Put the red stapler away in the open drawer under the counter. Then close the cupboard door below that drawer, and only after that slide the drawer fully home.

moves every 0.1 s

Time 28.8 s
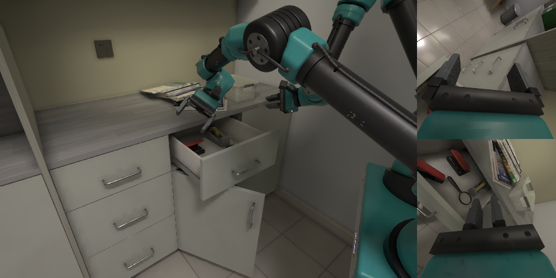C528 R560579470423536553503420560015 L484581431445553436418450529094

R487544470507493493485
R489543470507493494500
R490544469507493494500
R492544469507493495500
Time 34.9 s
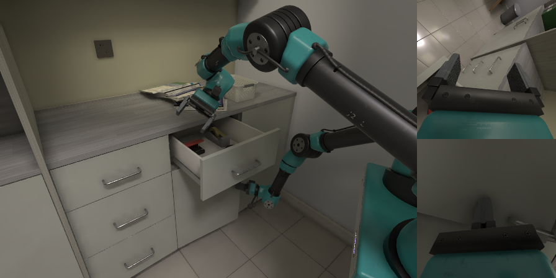C528 R542719518406499533480421442000 L484581431445553436418450529094

R492501514500498497500
R493500511
R495500508500499499500
R496500506500499498500
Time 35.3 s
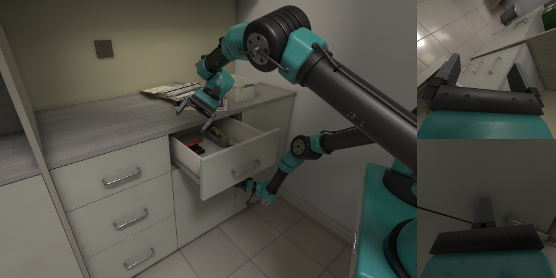C528 R539719523405502531479422441000 L484581431445553436418450529094

hold
R499500501
hold
hold
R507499494500500499500
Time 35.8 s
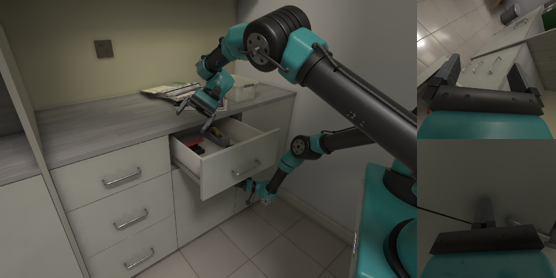C528 R538719523405503531479422441000 L484581431445553436418450529094

R514496486498501498500
R521492479497501496500
R525487474497502495500
R528481469496503493500
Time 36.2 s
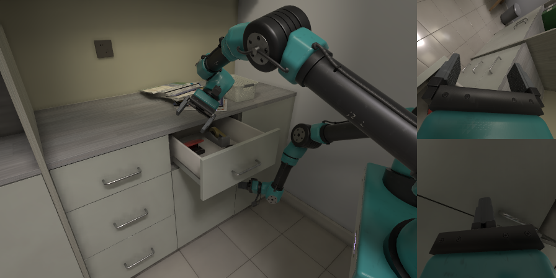C528 R547716515406509533473421445000 L484581431445553436418450529094

R529477466496503492500
R529473465497503491500
R527471465497503491500
R526469465497504490500
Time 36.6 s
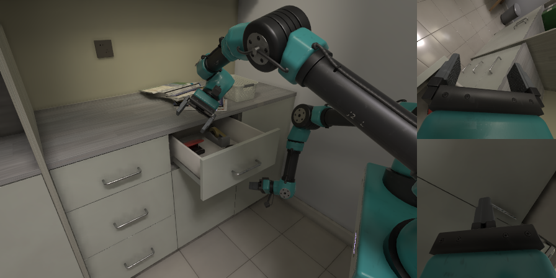C528 R560705499410523537460423451000 L484581431445553436418450529094

R525469466497504490500
R525468466498504490500
R524467466498504489500
R521465467498505488500
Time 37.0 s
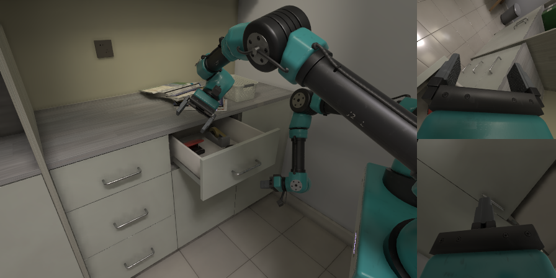C528 R570691484417538541445428457000 L484581431445553436418450529094

R519461468499505488500
R515459469500506487500
R511457471501507486500
R505455475501507486500
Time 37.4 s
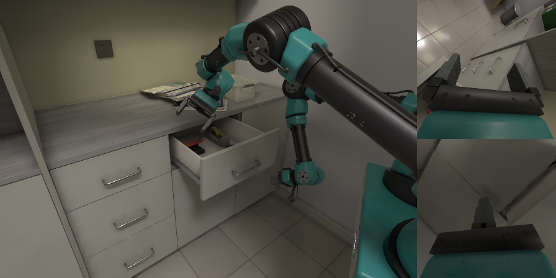C528 R577673471430553548429440463000 L484581431445553436418450529094

R500454480502507486500
R495455487503508488500
R491457492504508491500
R489464497503506493500
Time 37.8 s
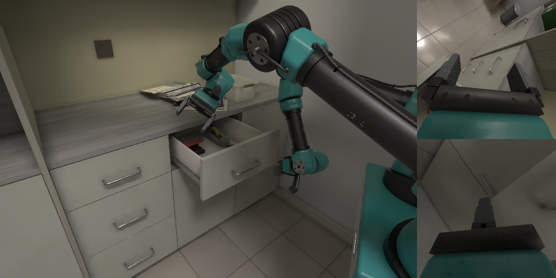C528 R577656465444562555417454468000 L484581431445553436418450529094

R489470500502505495500
R491477501502505496500
R493484501501504497500
R496492501
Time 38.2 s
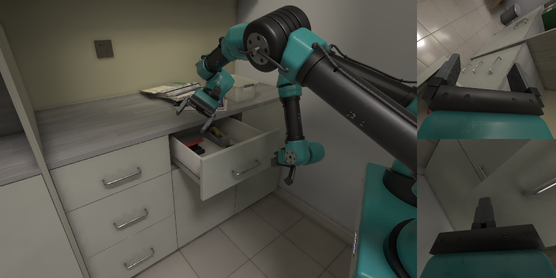C528 R572644465454564561411462474000 L484581431445553436418450529094

hold
hold
R495500507
R490500514
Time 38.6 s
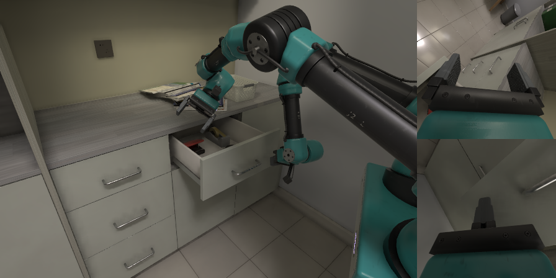C528 R571643466454564562411462474000 L484581431445553436418450529094

R487500518
R485500519
R482500524
R477500531
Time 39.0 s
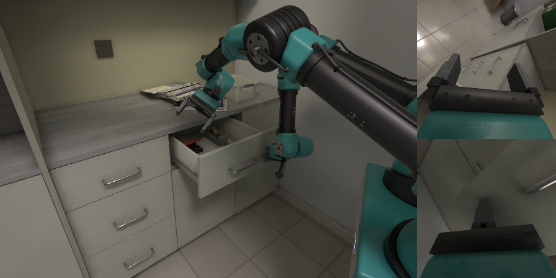C528 R565643475454564562411462474000 L484581431445553436418450529094

R472500537
R468500543
R466499546
R467499544
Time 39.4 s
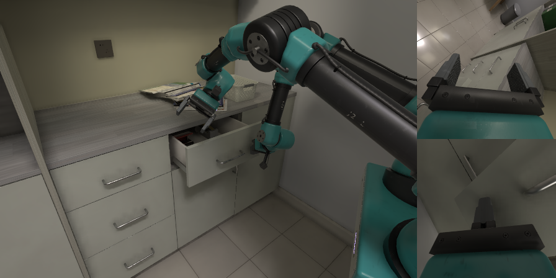C528 R552643492455565561411462474000 L484581431445553436418450529094

R469499541
R473499537
R476499532
R479499528
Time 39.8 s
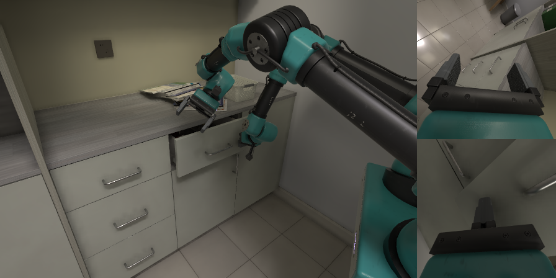C528 R541643507455565561411462474000 L484581431445553436418450529094

R483499523
R486499520
R489500515
R491500512
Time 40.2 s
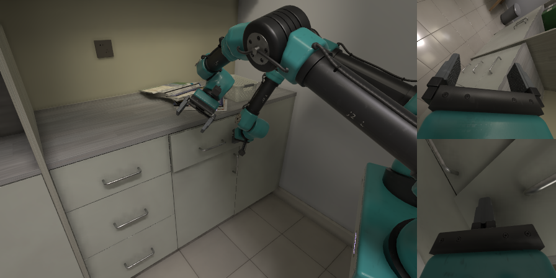C528 R533643517454564562411462474000 L484581431445553436418450529094

R494500508
R495500505
hold
R499500501
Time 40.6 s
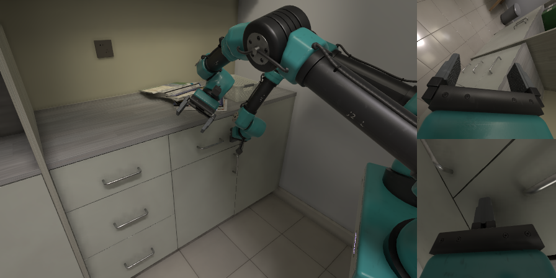C528 R531643520454564562411462474000 L484581431445553436418450529094

hold
hold
R506497493500500500510
R512494484500500500531
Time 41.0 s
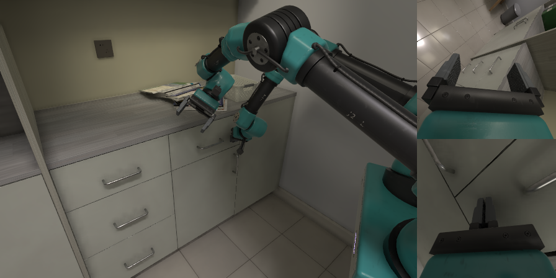C528 R533642518454564562411462474007 L484581431445553436418450529094

R517491477
R520490472500500500540
R523488470
R524488468500500500540
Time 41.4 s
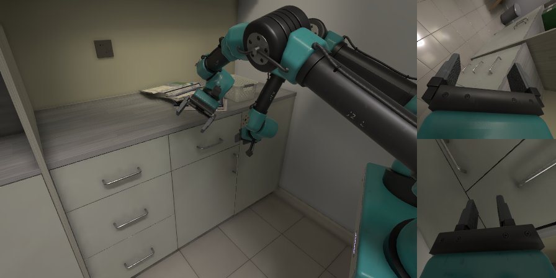C528 R541638507454564562411462474039 L484581431445553436418450529094

R522489470500500500534
R519491474500500500540
R515492481500500500537
R511495486
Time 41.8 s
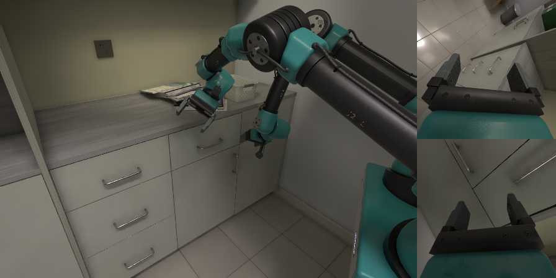C528 R550633495454564562412461474079 L484581431445553436418450529094

R506498492
hold
hold
hold
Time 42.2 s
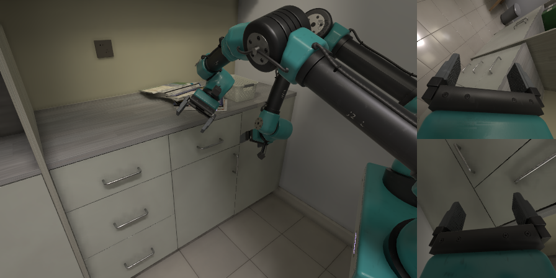C528 R551633493454564562411462474094 L484581431445553436418450529094

hold
hold
hold
hold
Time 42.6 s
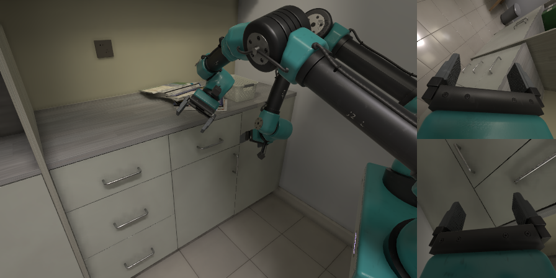C528 R551633493454564562411462474094 L484581431445553436418450529094

hold
hold
hold
hold
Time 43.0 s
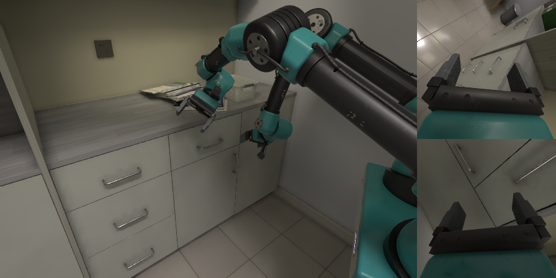C528 R551633493454564562411462474094 L484581431445553436418450529094

done
